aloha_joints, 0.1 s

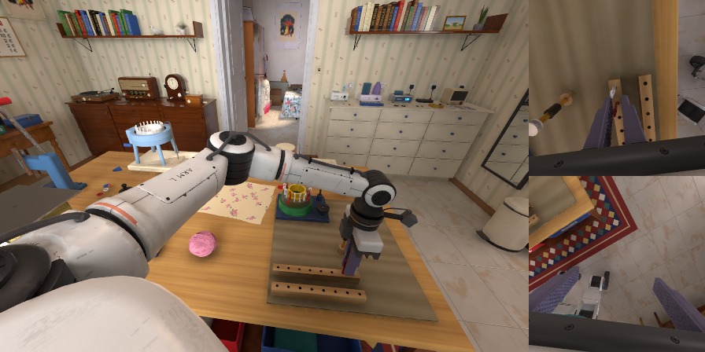R joints 129 46 -101 93 -62 107 -132, 432 -250 384, 0 0 -100, 0 -100 0, 128. L joints 89 27 -103 76 92 -77 -2, 543 160 66, 0 0 -100, -77 -64 0, 15. Torso joints 380. Base. Head 46 32. Camera 133 64 572, 59 61 -52, 72 -70 0
[1.547, 0.474, -1.797, 1.322, 1.609, -1.337, -0.030, 0.12, 2.258, 0.805, -1.756, 1.617, -1.077, 1.861, -2.301, 1.00, 0.380, 0.000, 0.000, 0.000, 0.798, 0.551]

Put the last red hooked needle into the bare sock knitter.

[1.547, 0.474, -1.797, 1.322, 1.610, -1.337, -0.030, 0.00, 2.258, 0.805, -1.756, 1.617, -1.077, 1.861, -2.301, 1.00, 0.380, 0.000, 0.000, 0.000, 0.796, 0.553]
